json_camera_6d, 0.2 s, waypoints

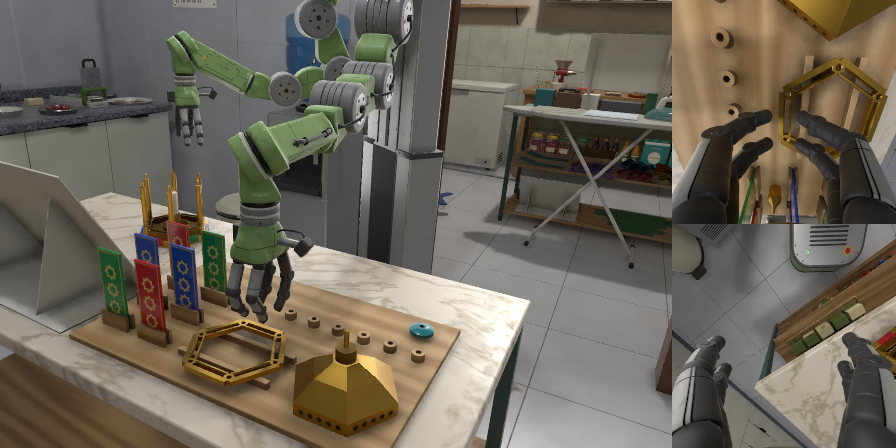R -441 -262 1541, -3 93 35, 43 33 -84, 126, tips 18 -74 147, 18 74 147, -18 74 147, -18 -74 147. L -121 133 835, -4 93 36, -47 30 -83, 26, tips 18 21 146, 18 -21 147, -18 -21 147, -18 21 147. Base. Camera 1315, 3 -94 -35
{"right": {"position": [-0.441, -0.262, 1.541], "rotation": [0.904, -0.125, 0.408, 0.426, 0.333, -0.841], "gripper": 0.126, "thumb": [0.018, -0.074, 0.147], "index": [0.018, 0.074, 0.147], "middle": [-0.018, 0.074, 0.147], "ring": [-0.018, -0.074, 0.147]}, "left": {"position": [-0.121, 0.133, 0.835], "rotation": [0.879, 0.199, -0.432, -0.475, 0.298, -0.828], "gripper": 0.026, "thumb": [0.018, 0.021, 0.146], "index": [0.018, -0.021, 0.147], "middle": [-0.018, -0.021, 0.147], "ring": [-0.018, 0.021, 0.147]}, "base": [0.000, 0.000, 0.000]}

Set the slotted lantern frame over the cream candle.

{"right": {"position": [-0.441, -0.262, 1.542], "rotation": [0.904, -0.124, 0.409, 0.426, 0.332, -0.842], "gripper": 0.126, "thumb": [0.018, -0.074, 0.147], "index": [0.018, 0.074, 0.147], "middle": [-0.018, 0.074, 0.147], "ring": [-0.018, -0.074, 0.147]}, "left": {"position": [-0.121, 0.144, 0.838], "rotation": [0.881, 0.196, -0.431, -0.472, 0.295, -0.831], "gripper": 0.026, "thumb": [0.018, 0.021, 0.146], "index": [0.018, -0.021, 0.147], "middle": [-0.018, -0.020, 0.147], "ring": [-0.018, 0.020, 0.146]}, "base": [0.000, 0.000, 0.000]}
